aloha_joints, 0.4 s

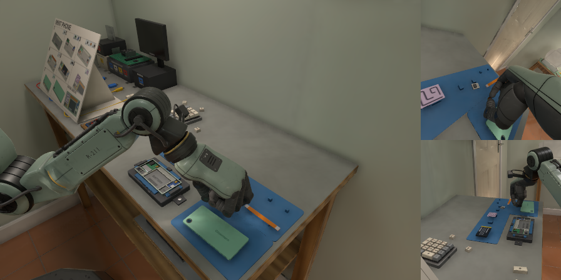R joints 55 10 116 -10 -88 19, 381 -448 18, 8 -1 -100, 24 -97 3, 0, tips 23 43 129, 24 68 131, 8 53 80, -13 50 71. Torso joints 554. Camera 40 -660 461, 67 48 -56, 58 -82 -2
[0.954, 0.170, 2.027, -0.176, -1.535, 0.340, 0.00, 0.023, 0.043, 0.129, 0.024, 0.068, 0.131, 0.008, 0.053, 0.080, -0.013, 0.050, 0.071, 0.554]

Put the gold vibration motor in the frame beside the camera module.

[0.961, 0.049, 2.231, -0.054, -1.477, 0.135, 0.00, 0.022, 0.046, 0.127, 0.025, 0.065, 0.129, 0.008, 0.053, 0.081, -0.013, 0.050, 0.071, 0.554]
